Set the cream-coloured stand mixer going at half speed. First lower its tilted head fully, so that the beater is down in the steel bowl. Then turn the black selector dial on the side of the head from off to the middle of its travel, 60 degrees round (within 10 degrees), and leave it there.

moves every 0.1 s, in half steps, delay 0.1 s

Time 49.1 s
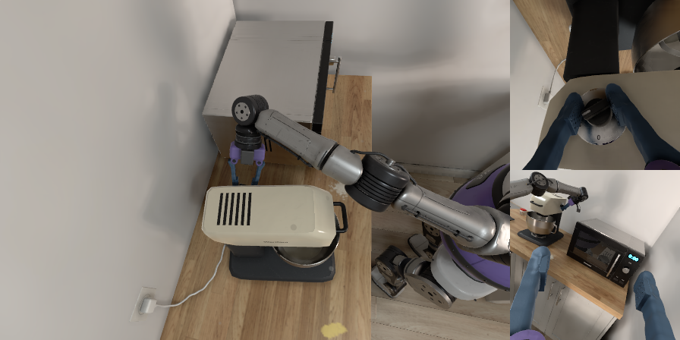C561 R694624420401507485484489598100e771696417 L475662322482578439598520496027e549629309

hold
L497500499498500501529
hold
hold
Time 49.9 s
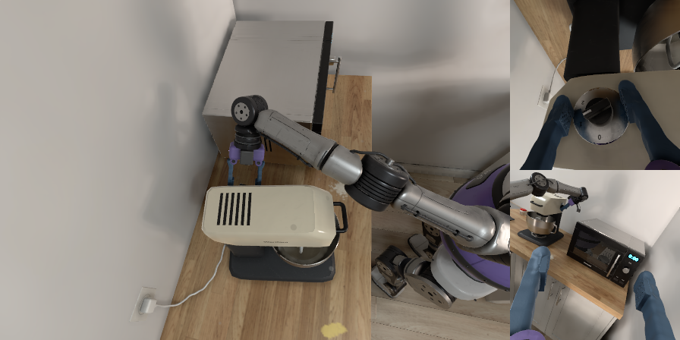C561 R694624420401507485484489598100e771696417 L475661322482577439598521497056e549629309

L537464527499500513500e510458474
L548466524502500523500e511442442
L558468517502500530500e517440435
L566472514502500530519e519448441
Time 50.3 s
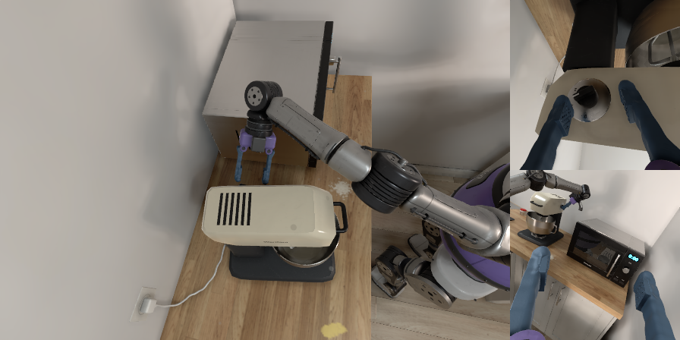C561 R694624420401507485484489598100e771696417 L482654327474575439595530497056e552621303

L568478513502500523500e517462455
L561484510501500513500
L539492504500500504500
hold
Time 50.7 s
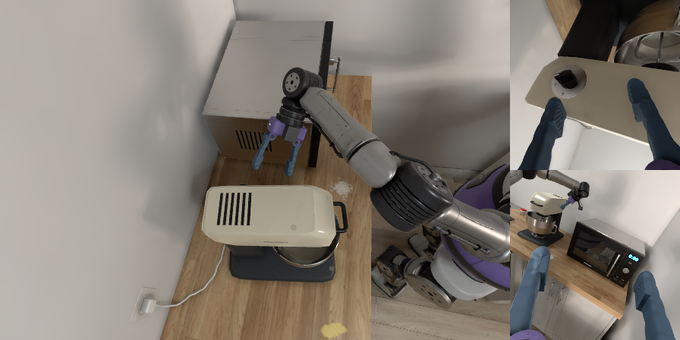C561 R694624420401507485484489598100e771696417 L496649330461570440588547497075e556612293

L501502502
hold
hold
hold
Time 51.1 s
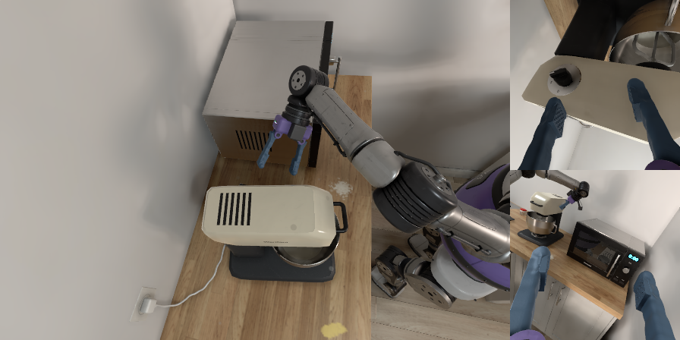C561 R694624420401507485484489598100e771696417 L498649330461570440588547497075e556611292

hold
hold
hold
hold
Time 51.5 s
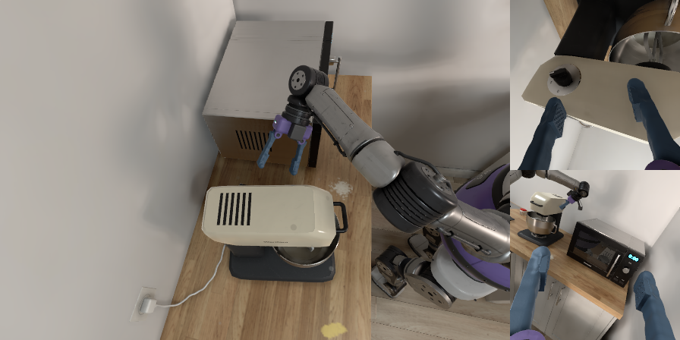C561 R694624420401507485484489598100e771696417 L498649330461570440588547497075e556611293

hold
hold
hold
hold
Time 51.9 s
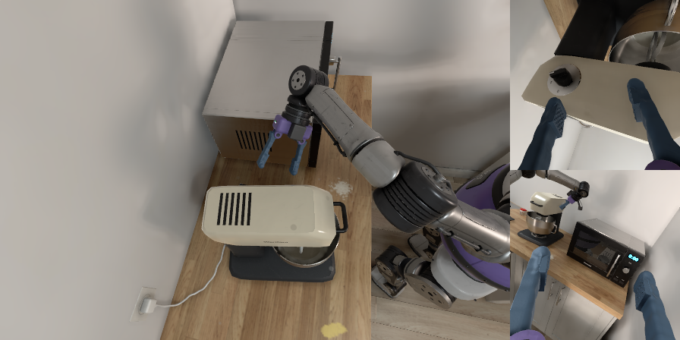C561 R694624420401507485484489598100e771696417 L498649330461570440588547497075e556611293

hold
hold
hold
hold
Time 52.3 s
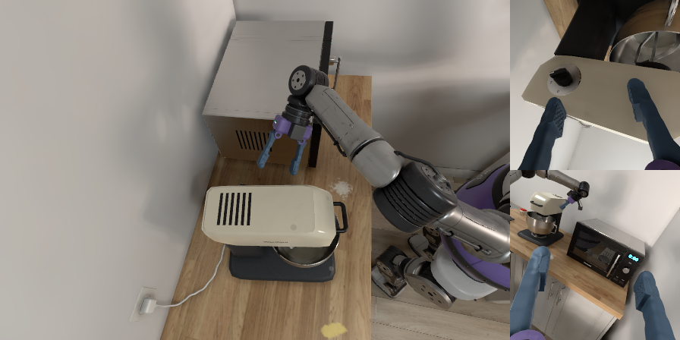C561 R694624420401507485484489598100e771696417 L498649330461570440588547497075e556611293

hold
hold
hold
hold
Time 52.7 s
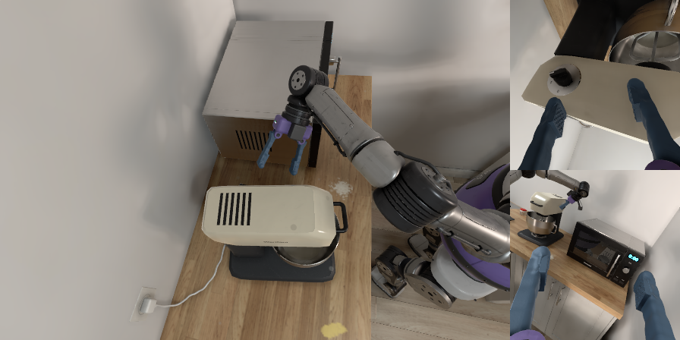C561 R694624420401507485484489598100e771696417 L498649330461570440588547497075e556611293

hold
hold
hold
hold
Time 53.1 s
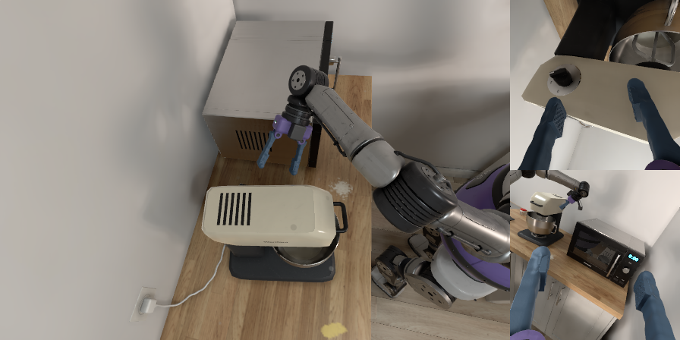C561 R694624420401507485484489598100e771696417 L498649330461570440588547497075e556611293

hold
hold
hold
hold
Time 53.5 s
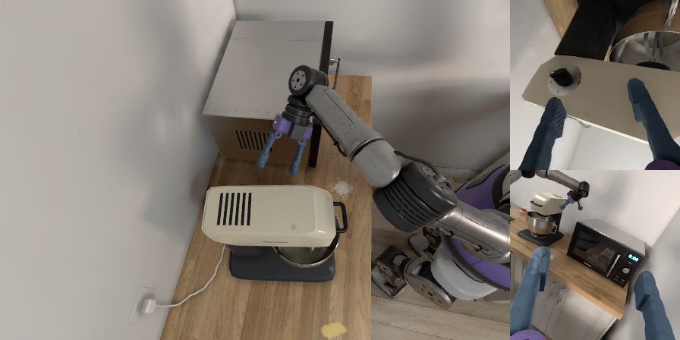C561 R694624420401507485484489598100e771696417 L498649330461570440588547497075e556611293

done
